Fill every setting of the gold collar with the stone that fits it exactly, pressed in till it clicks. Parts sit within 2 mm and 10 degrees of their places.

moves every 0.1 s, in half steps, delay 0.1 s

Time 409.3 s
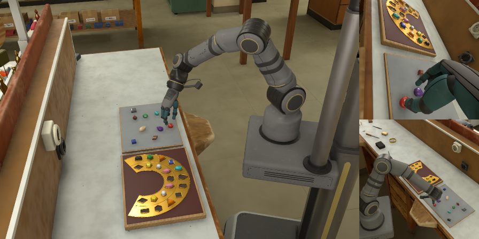C535 R488693527500600500437500422018t513518604i513561605m505536562e555605509

hold
R500502504500502500500
R501500502
hold
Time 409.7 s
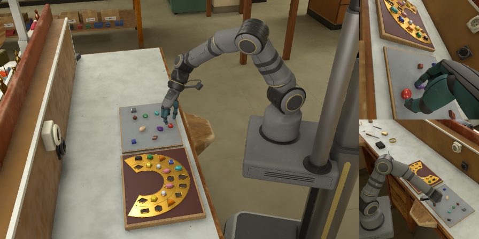C535 R488694529500600500435500424018t513518604i513561605m505536562e554605509

hold
hold
R500500500
R499500498
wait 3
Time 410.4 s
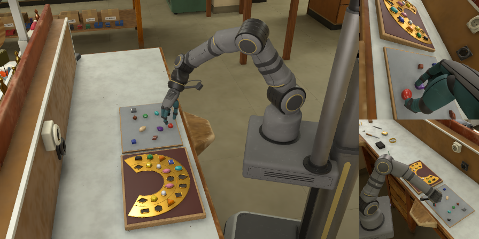C535 R488694528500600500435500424018t513518604i513561605m505536562e554605509

R501508502500494500500
R501516502500488500500
R499524503500486500500
R498524501
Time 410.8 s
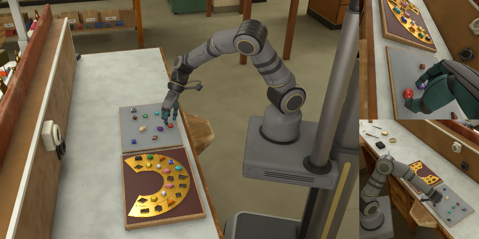C535 R488696529500600500439500420018t513518604i513561605m505536562e552606510

R498520501
R501514502
R501508502
hold
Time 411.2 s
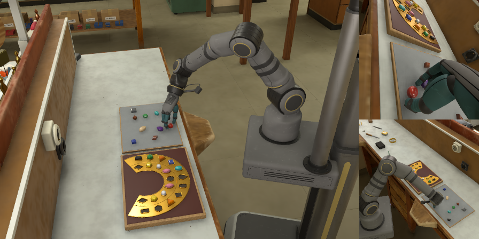C535 R488699529500600500441500420018t513518604i513561605m505536562e550608510

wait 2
Rt500504500i500495500
hold
Rt500504500i500494500
Rt500504500i500494500
